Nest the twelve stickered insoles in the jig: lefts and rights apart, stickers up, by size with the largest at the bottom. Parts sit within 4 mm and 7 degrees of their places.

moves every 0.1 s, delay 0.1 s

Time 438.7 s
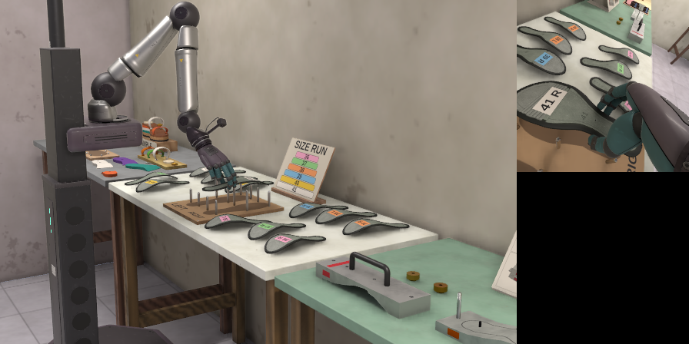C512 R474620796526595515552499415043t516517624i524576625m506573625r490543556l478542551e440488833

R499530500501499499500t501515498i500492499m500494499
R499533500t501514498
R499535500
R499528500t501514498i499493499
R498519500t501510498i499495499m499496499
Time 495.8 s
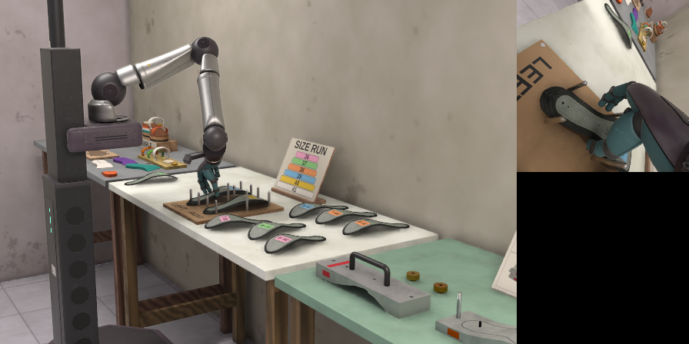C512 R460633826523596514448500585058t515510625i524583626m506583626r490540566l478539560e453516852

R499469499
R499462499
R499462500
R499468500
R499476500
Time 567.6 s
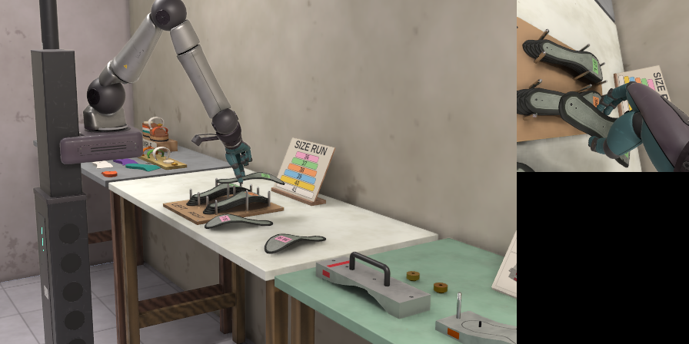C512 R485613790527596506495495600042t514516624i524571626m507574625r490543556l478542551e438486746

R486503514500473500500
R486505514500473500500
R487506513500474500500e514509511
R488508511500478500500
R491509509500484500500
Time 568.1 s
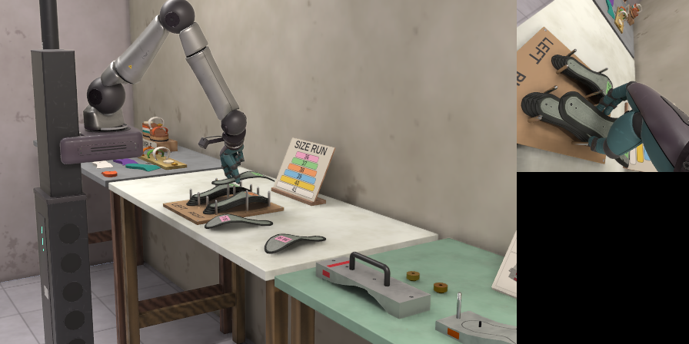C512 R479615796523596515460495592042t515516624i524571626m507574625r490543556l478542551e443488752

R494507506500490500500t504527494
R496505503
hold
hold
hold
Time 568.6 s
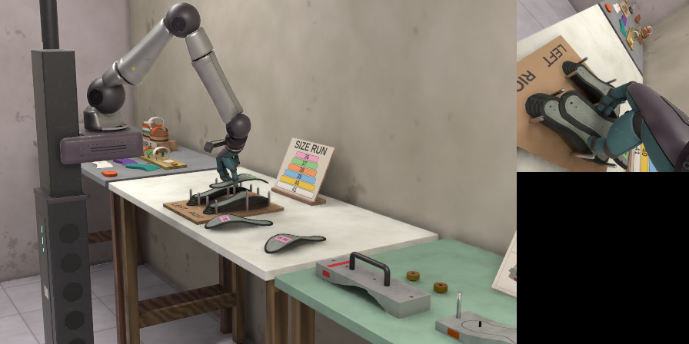C512 R477618798520596519447495585042t516515624i524572626m507574625r490543556l478542551e446491753

hold
R499499500500500499500
R499501500t501524495i499490497m499488496
R498506501t500521496i499492498m499489497
R497512502500501498500t500518497i499493498m499490497
R497518502t500517497i499494499m499491497
R498522502t500516498
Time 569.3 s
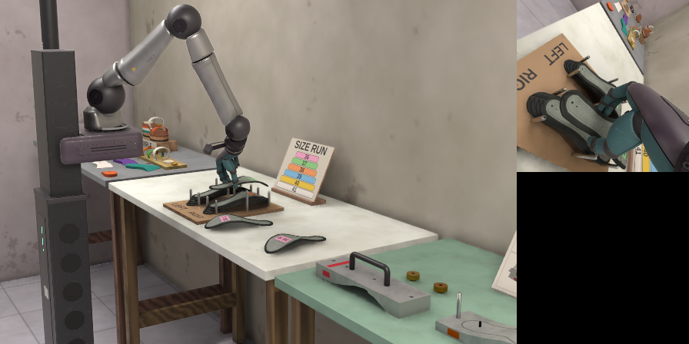C512 R477620799521596518447495585043t516515624i524572625m506574625r490543556l478542551e447492753

R499525501t500515498m500492498
R499526500t500514498i500494499
R499521500t499514498i500495499e510518493
R498515500t500509499i500497500m499495499
R499509500t500502500i500499500m500499500
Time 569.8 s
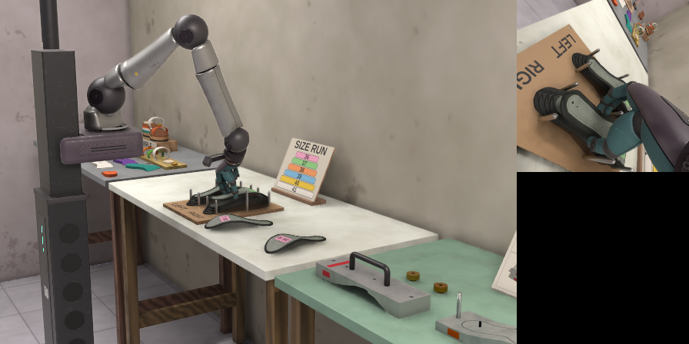C512 R477629799522596518448496585044t516515624i524572625m507574626r490543556l478542551e452499751

R499505500t501498500i500501500m500501500
Rt500497500i500503500m500503500
Rt500494500i499509500m500507500r500499501l500500501
Ri500510500m500508500r500498504
Rt499499500i500507500m500505499l501498505
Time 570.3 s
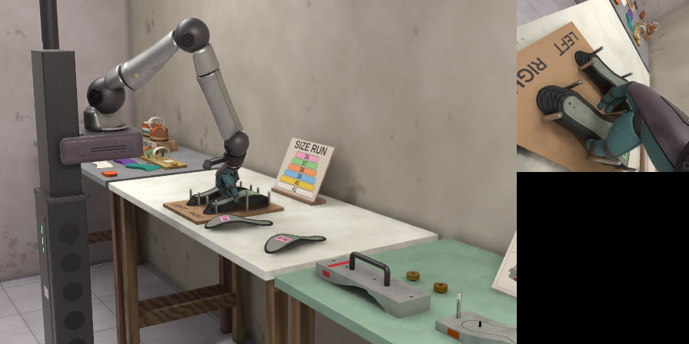C512 R477631799522596518448496585055t516509625i523579626m506580626r490542556l478542552e453501750

Rr500499506l500499503
Rr500499505l500499502
Rr500499504l501498503
Rt500501500r500500502
Rr500500502l500500503
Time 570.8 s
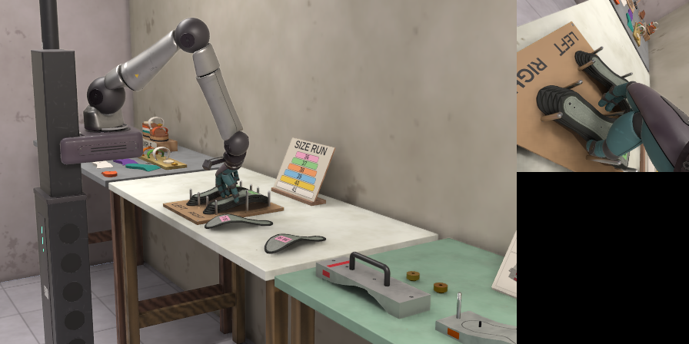C512 R477631799522596518448496585059t515510625i524583626m506583625r490540564l479539557e453501750

R498499501l500500501
Rl500500501
Rl500500501
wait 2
R499491500
R499483499
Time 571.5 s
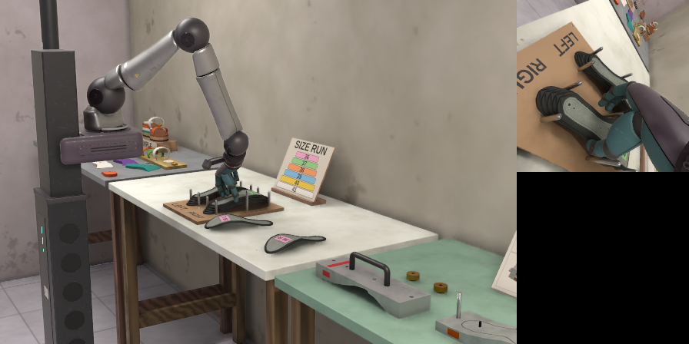C512 R477631799522596518448496585058t515510625i524583626m506583625r490540566l478539559e453501750

R501474495499501500500
R504471489498503500500
R510477475495507501500e484479503
R517485460493511502500e488486500
R523497447491514506500
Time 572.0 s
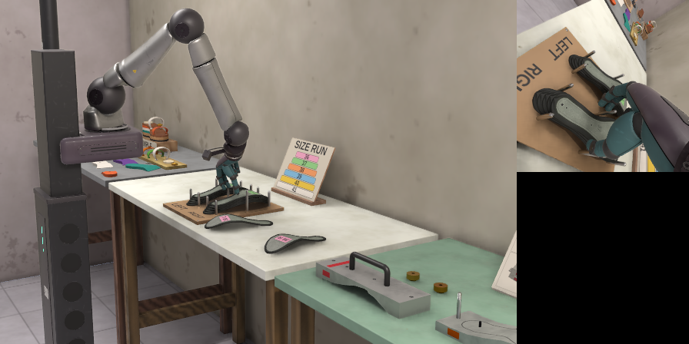C512 R478623796522596516450497587058t515510625i524584626m506583625r490540566l478539559e448494752

R527504442491515510500e509506511
R526510445492513516500e520517515
R524512451493511519500e527527520
R521514458495509522500e531536520
R519515464496508523500e532543516
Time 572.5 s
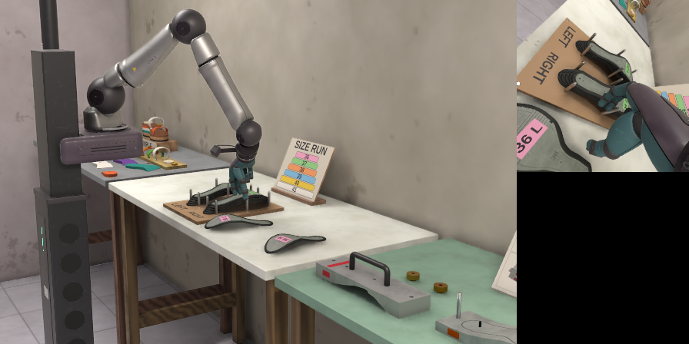C512 R487624776510599503466501594058t515510625i524584626m506583625r490540566l478539559e451496755

R516517469497507523500e531549513
R514519474498506522500e528551511
R509519480498504517500e522545508
R506516488499503512500
R502511494
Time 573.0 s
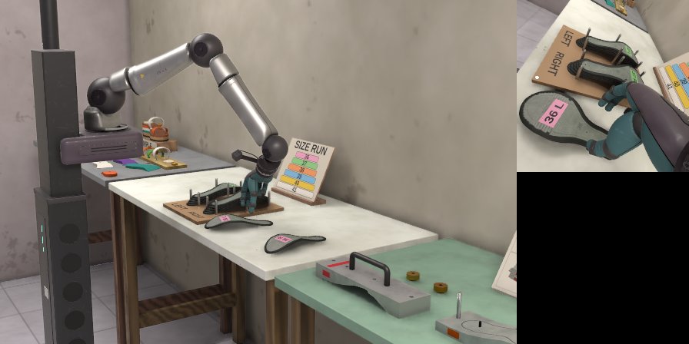C512 R493631764481598499475496597058t515510625i524584626m506583625r490540566l478539559e463514760

hold
hold
R499500500
hold
hold
R499507500
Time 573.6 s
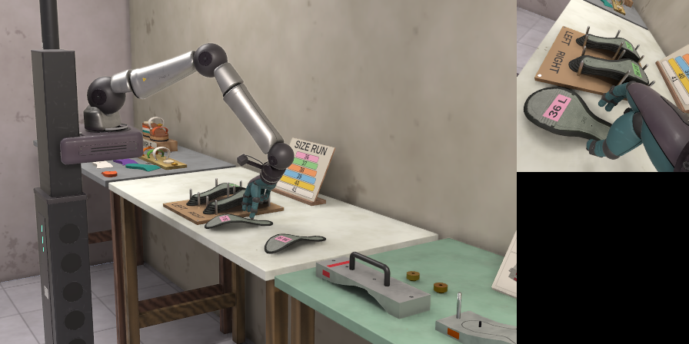C512 R493634762475597499477495597058t515510625i524584626m506583625r490540566l478539559e465519760

R499515500
R499519500
R499517500t500505500i500495500m500495500
R499512499
R499507500i500495500m500495500
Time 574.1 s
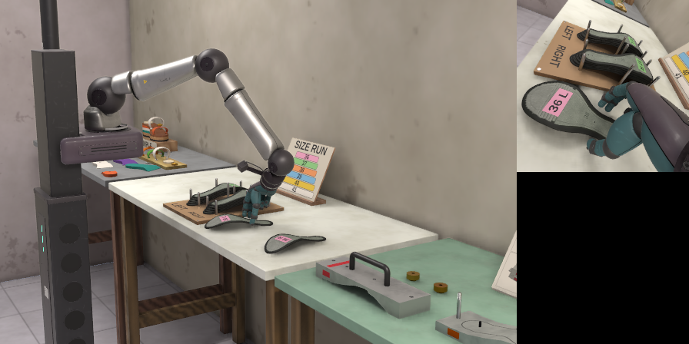C512 R493639762475597499477495597053t515513625i524581626m506581625r490540566l478539559e466523760

Rt500504500i500495500m500495500
R499501500t500504500i500495500m500495500
Rt500499500i500500499m500495500
Rt500504500i500498500m500499500
Rt501515498i499493499m500495499r500500498l501501498
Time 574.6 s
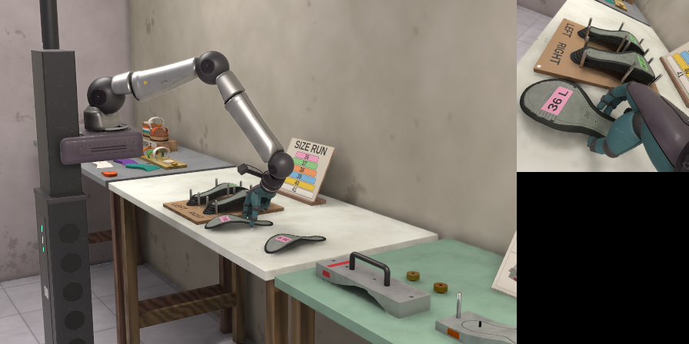C512 R493640762475597499477495597047t515514625i524577625m506575625r490540566l478539559e466525760

Rt501525495i499488498m499491497r500500497
Rt502526493i499487497m499488496r500500497l501500497
Rt502527493i499485497m499487496r500500497l500500498
R499498501m500487496r500500497l500500498
R499490500t503526494r500500497l500500498
R499480501r500500497l501501498
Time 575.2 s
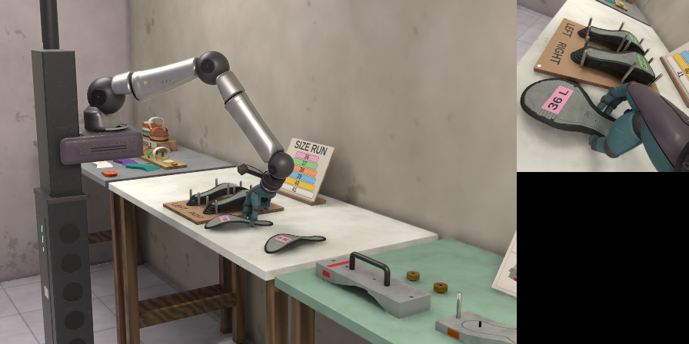C512 R493641762475597499477495597042t515518624i524575625m506574625r490540561l479540556e466525760

R498465502500502500500
R496456505500506500500r500501498l500501498e487461503
R494454510499513500500e483455502
R491460515500519500500
R489468518500524501500m499488497r499501498l500501498
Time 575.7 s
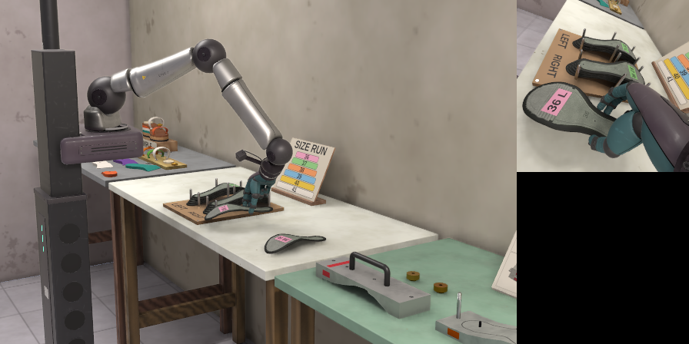C512 R493629763476597500482495598042t515517624i524575625m507574625r491541558l479541553e463514761

R488475520500526501500
R488480520500527501500
R488483520500527500500r500502499
R488486520500528500500
R488488520500528500500
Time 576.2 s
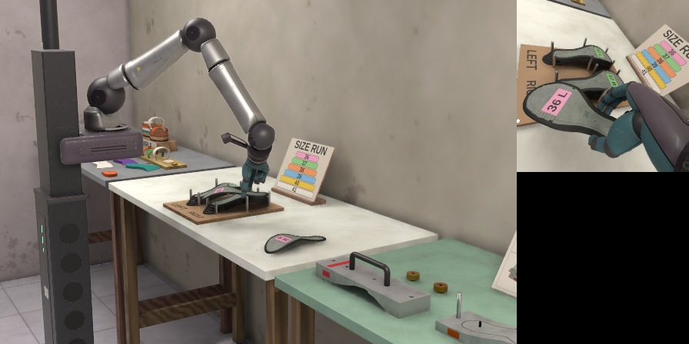C512 R489619771476597508515495599042t515517624i524575625m507574625r490542556l478542551e456500762

R488489521501528500500
R488490521501527500500e480476500
R488491521501527501500e480477500
R487492520500527501500e480478500
R487493520500527500500
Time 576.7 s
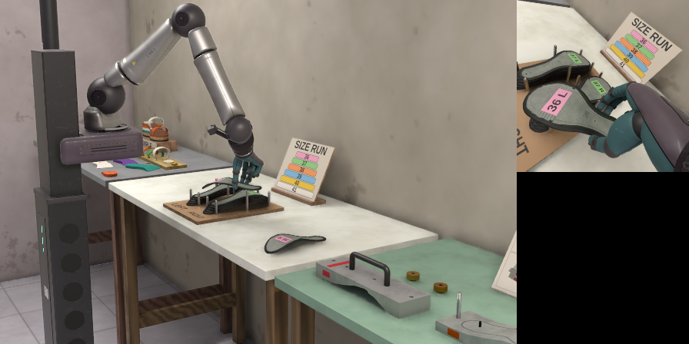C512 R485615779481597517549495587042t515517624i524575625m507574625r490543555l478542551e448490763

R487494521500527500500
R487494521500527500500
R487495521500527500500
R487495521500527500500
R487496520500527500500
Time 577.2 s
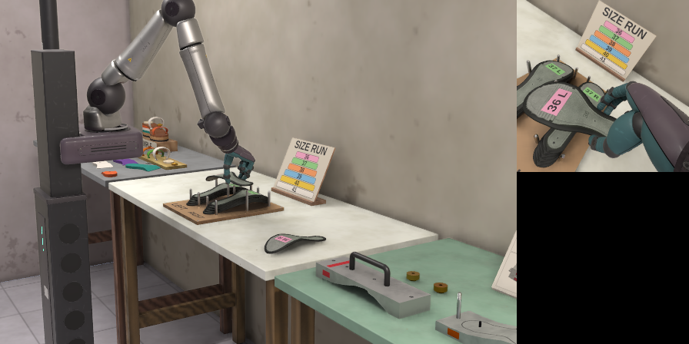C512 R481613787488597523577495564042t515517624i524575625m507574625r490543555l478542551e441482764

R487496520501528501500
R487496521501528501500
R487497520501528500500
R487498520500528500500
R487498520500528500500
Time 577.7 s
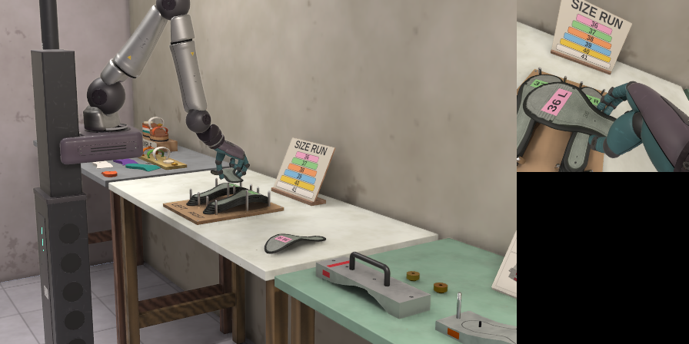C512 R477612796496596526595495532042t515517624i524575625m507574625r490543555l478542551e437478770

R487498520500528500500
R487498520500528500500
R487499520500528500500
R487500520500528500500
R487500520500528500500t504527494
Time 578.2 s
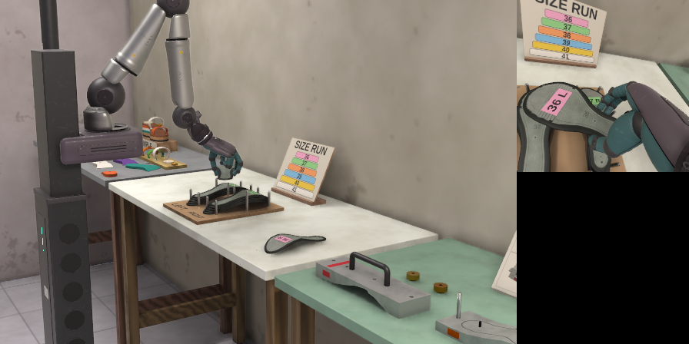C512 R473611804506596526600495496042t515517624i524575625m507574625r490543555l478542551e435477788

R488500520500528500500
R488501520500528500500
R487501520500528500500
R487502521500528499500
R487502521500528499500
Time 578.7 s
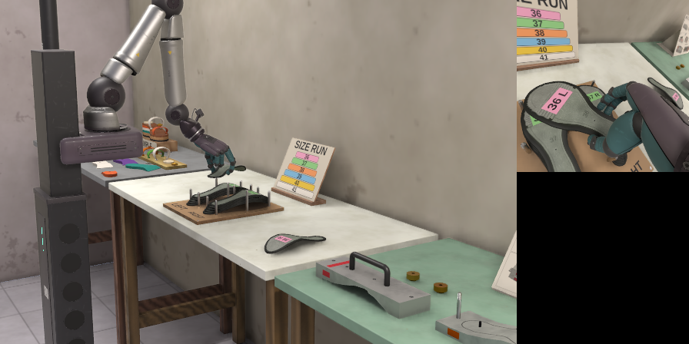C512 R469612812515596522592495461042t517517625i524575625m506573625r490543555l478542551e428477808

R487503521500528500500
R488504521500528500500t501527493
R488506521501527500500
R488508521501527500500
R488510519501525500500
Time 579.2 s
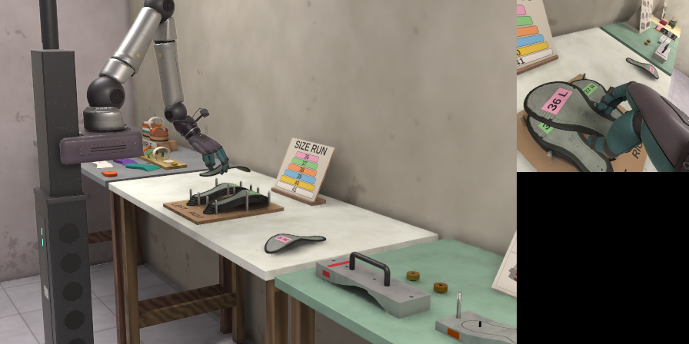C512 R465613820523596515572494431042t516517625i524575625m506573625r490543555l478542551e420479821

R489511515500521500500
R492511510500515501500
R495508505
hold
hold
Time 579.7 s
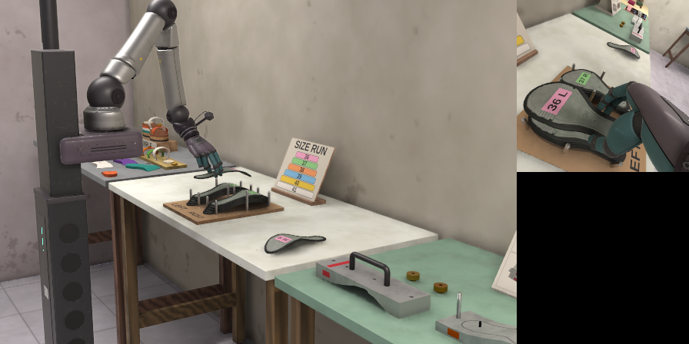C512 R461617826526596509552494415042t516517624i524575625m506573625r490543555l478542551e421484827

hold
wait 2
R500500498500501499500
R501500498
hold
R501499498
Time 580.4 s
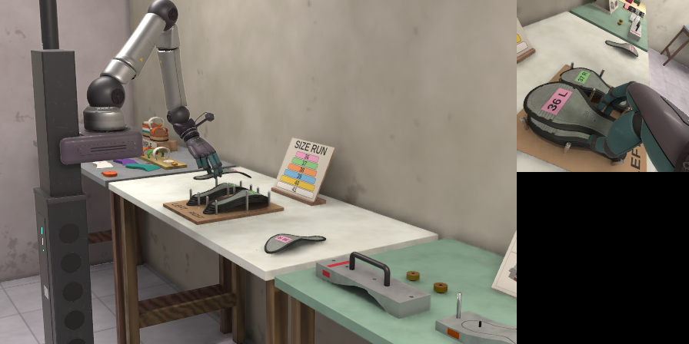C512 R461618826526596509550494414042t516517624i524575625m506573625r490543555l478542551e422485827

hold
hold
hold
R499504498501498499500t501525494i499487497m499490497
R498509497502496497500t500521495i499488498m499491498
R497516496502496497500t500519496i499490498m500492498
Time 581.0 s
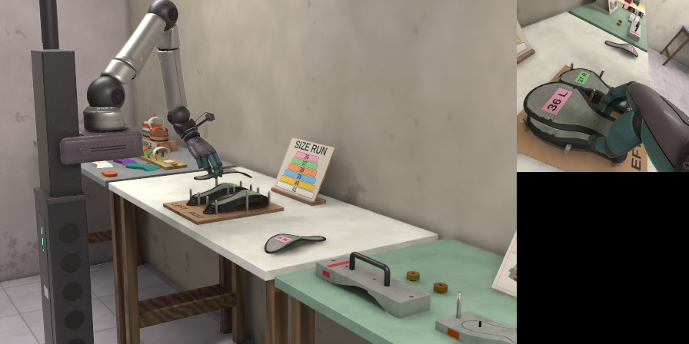C512 R462618826526596509550494414042t516517624i524575625m506573625r490543555l478542551e422485827

R497520497t501517497i500491499m500493499
R498523498501498499500t502516498m500494499
R499523498t502515498i500492499
R499520499t502514498
R500515499t501511498i499494499m499496499
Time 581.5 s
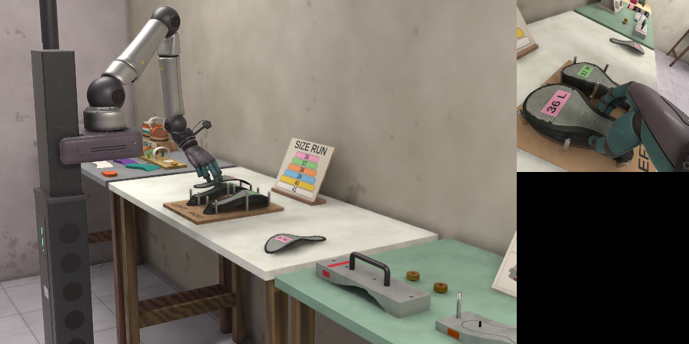C512 R461625825528595512554494416043t515516625i524575625m507574625r490543555l478542551e423492834

R500509499t500504500i500498500m500499500
R500505498t500499500i500501500m500501500
Rt500497500i500503500m500503500
Rt500496500i500505500m500505500
R499500499t500494500i500508500m500509500r500498504l500498504
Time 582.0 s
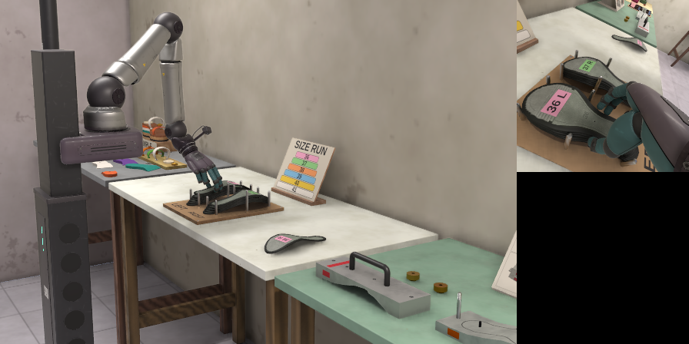C512 R461630825528595512554494416047t515514625i524577626m506575625r490543555l478542551e425496836

Rt500496500i500505500m500507500r500499503l500499503
Rt500499500r500498506l501498506
hold
R500498499l500500503
R500491499r500500502l500500502
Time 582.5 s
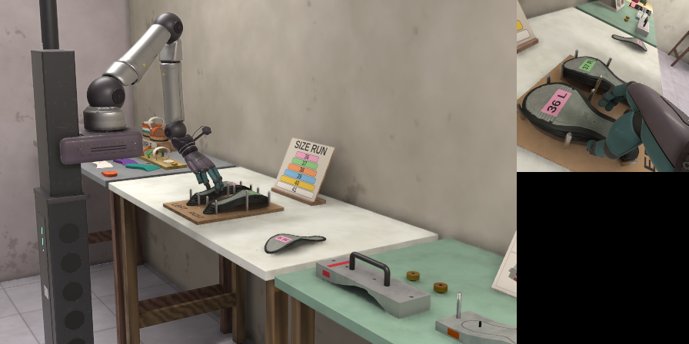C512 R461630825528595512554494416059t515510625i524584626m506584625r490541562l479539557e425496837

R501482497r500500502l500500502
R505472490501500498500r500500502
R511466480502499495500r500500502
R520467465503499491500
R527472452503499487500r500500501
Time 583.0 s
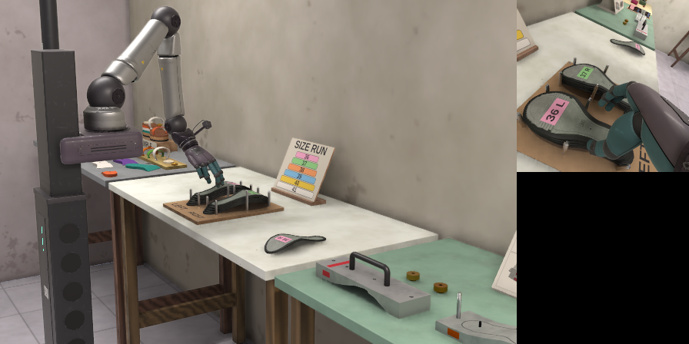C512 R462623824530595512554494416059t515510625i524584626m506584625r490540565l478539559e423490832

R533479443501500483500
R536484439499501480500
R537489438496502479500
R537492437494502479500m500499500
R537495438491502481500
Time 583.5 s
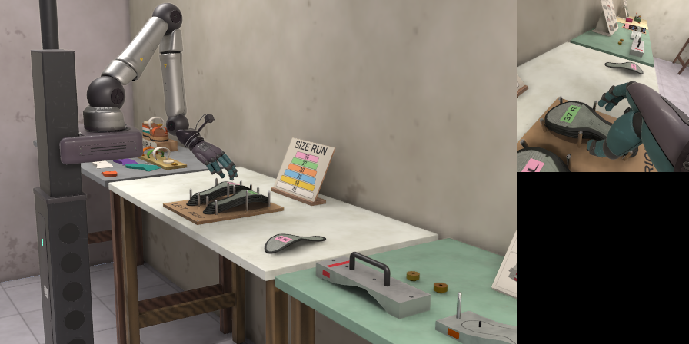C512 R475614804549586513552483416059t515510625i524584626m506584625r490540566l478539559e426490829

R537497438489502483500
R538498438488502486500
R539500438487502490500
R540501437486502495500
R541502437486502500500
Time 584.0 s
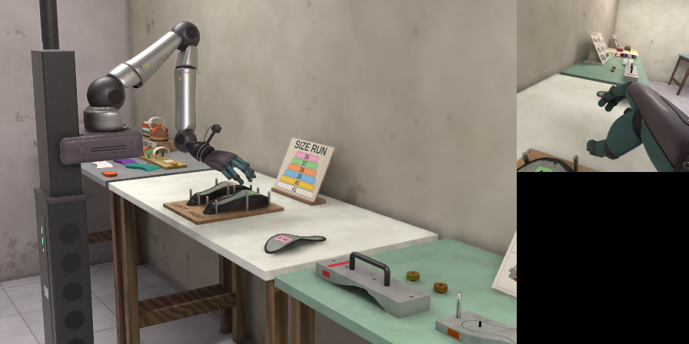C512 R491613780566575501544462419058t515510625i524584626m506583625r490540566l478539559e441504830

R542503437487502506500
R542504437488502511500e523511475
R541505439490502516500
R539505441491502520500
R537506446493502523500
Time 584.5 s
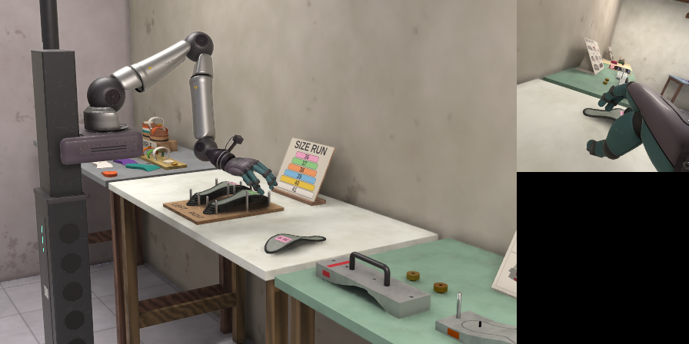C512 R507615756560579486546452425058t515510625i524584626m506583625r490540566l478539559e451511821

R534506450495502525500
R532508454497502525500
R530509457498503526500
R529511460499503526500
R528513463500503526500
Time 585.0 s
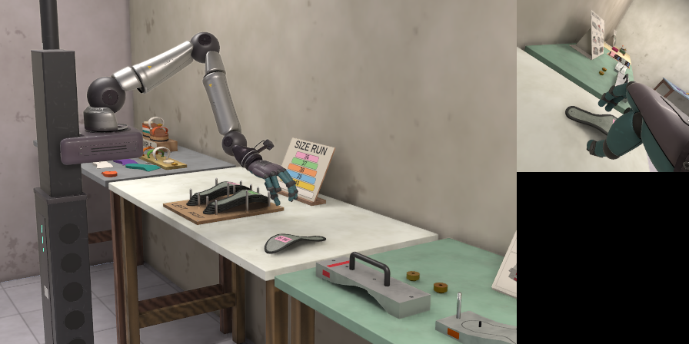C512 R520618736533592479557463427058t515510625i524584626m506583625r490540566l478539559e457512811

R526516465501503526500
R525519467501504526500
R522524470501504524500
R519528474501504521500
R512528482501502515500
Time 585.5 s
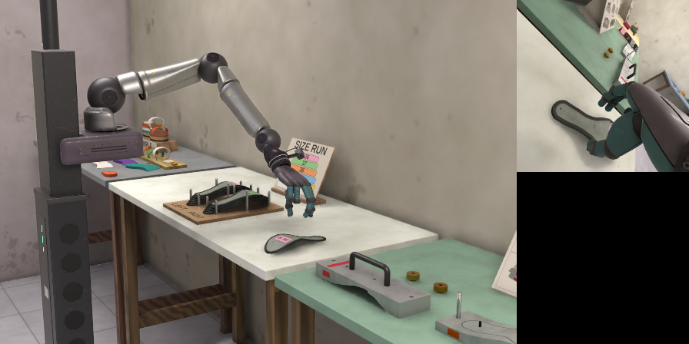C512 R530625722499598479563485424058t515510625i524584626m506583625r490540566l478539559e464530809

R506524488501502509500
R502516494
R500508498
hold
hold
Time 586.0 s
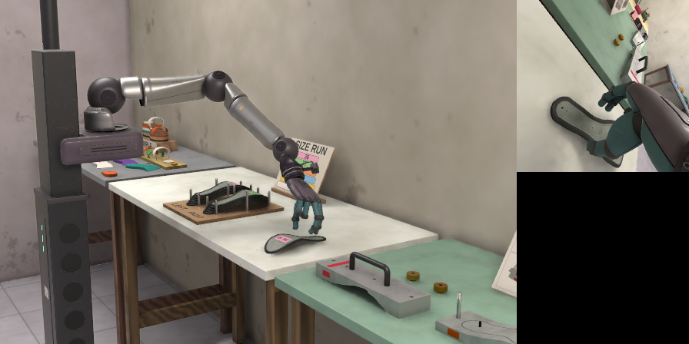C512 R533634718485597480562494422058t515510625i524584626m506583625r490540566l478539559e467542804

hold
hold
hold
R498499501
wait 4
R498507500
R498515500
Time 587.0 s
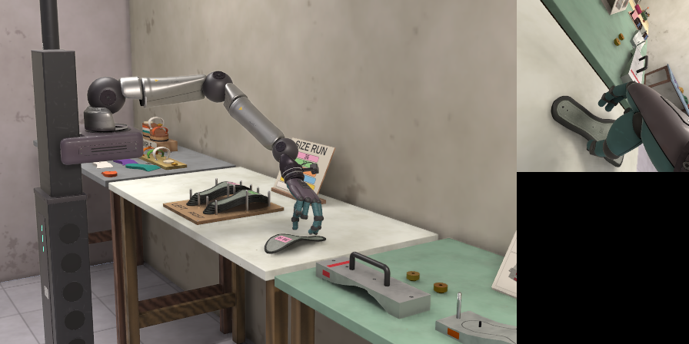C512 R532634718485597480562494422058t515510625i524584626m506583625r490540566l478539559e467542804

R498519500
R499517500t500504500i500495500m500495500
R500511500
R499507500t500504500i500495500m500495500
Rt500504500i500495500m500495500
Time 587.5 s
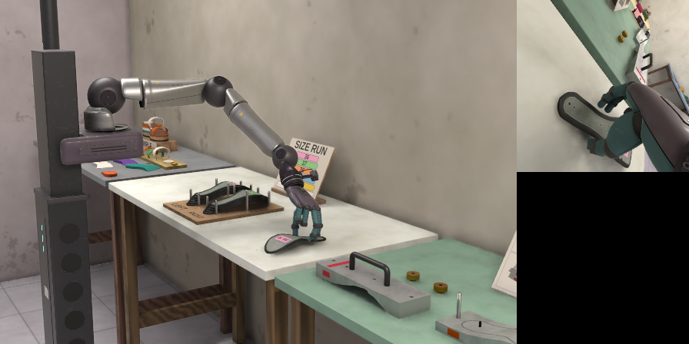C512 R532640718485597480562494422052t515513625i524580626m506579625r490540566l478539559e467546803

Rt500504500i500494500m500495500
Rt500499500i500494500m500500499
Ri500494500m500501500
Rt501510499i499496499m500495499r500500499
Rt502522496i499493498m500490498r500500497l501500497
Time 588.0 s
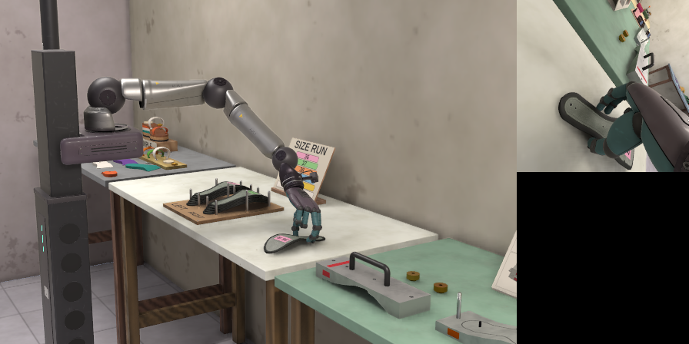C512 R532640718485597480562494422047t515513625i524573626m506577625r490540566l478539559e467547803

Rt502529493i498489497m499487496
Rt502527494i499488497r500500497
R499497500t502527494i499486497m499486496r500500497l501500498
R499490500l500500498
R499480501500499500500t501527494r500500497l500500498
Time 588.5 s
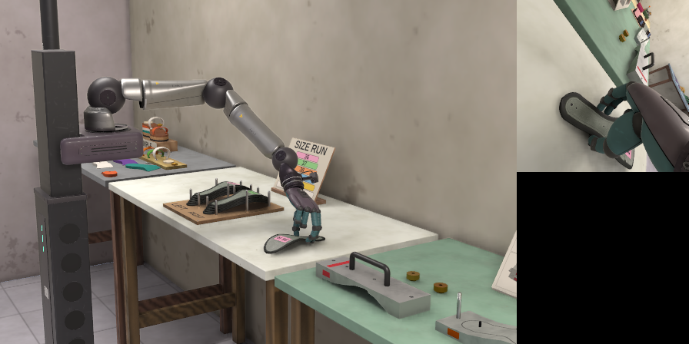C512 R532640718485597480562494422043t515516624i524573625m506575625r490540562l479539556e467547803

R498472503500497500500l500500498
R496468506500494500500r500501497l500501498
R491471512500487500500
R486476518499481501500
R482482523499476501500r499501499l500501498
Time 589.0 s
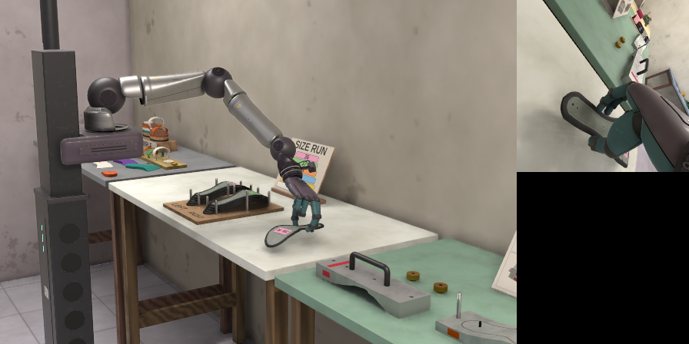C512 R531632719486597480566494425042t515516624i524572625m506575625r490541558l479540553e467537804

R481486525499474501500
R481488526500473500500
R481489527500472500500r500501499
R481489528500472500500
R482489528500472500500
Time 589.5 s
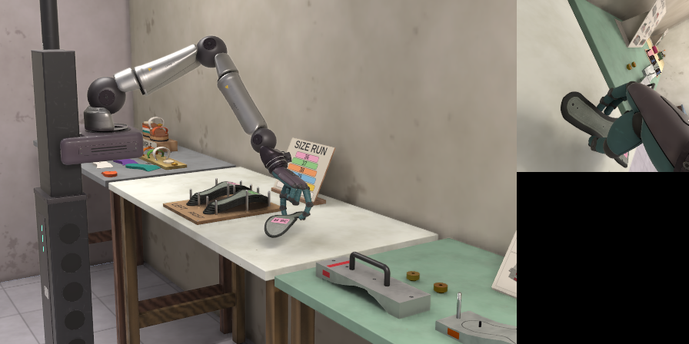C512 R525627728492597475587494451042t515516624i524572625m506575625r490542556l478541551e462512794

R482489528500472500500
R482490527501472500500
R482491527501472500500
R482491526501472500500
R482492526500472500500
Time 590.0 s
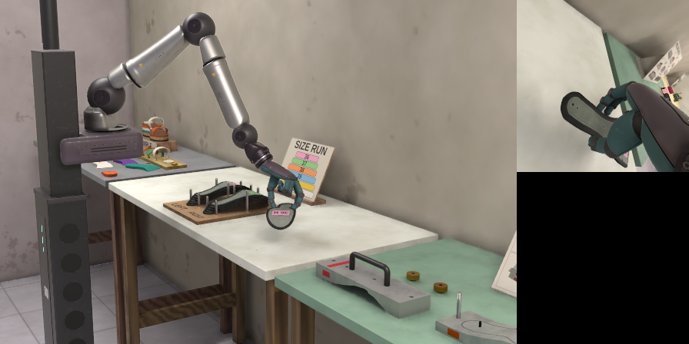C512 R518623738501597474599495486042t515516624i524572625m506575625r490542556l478541551e454496773

R481492526500472500500
R480493526500472500500
R480493526501472500500
R480494525501472500500
R481494525500472500500
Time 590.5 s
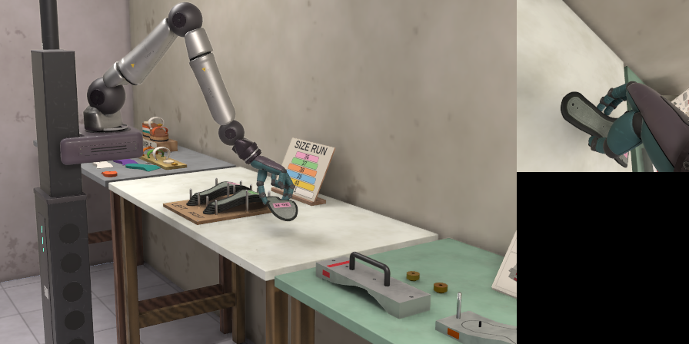C512 R512620748511596476597495523042t515516624i524572625m506575625r490542556l478541551e446490757

R481495524500473500500
R480495525500473500500
R480495525500473500500
R480495524501473500500
R482496523501474500500e474515449
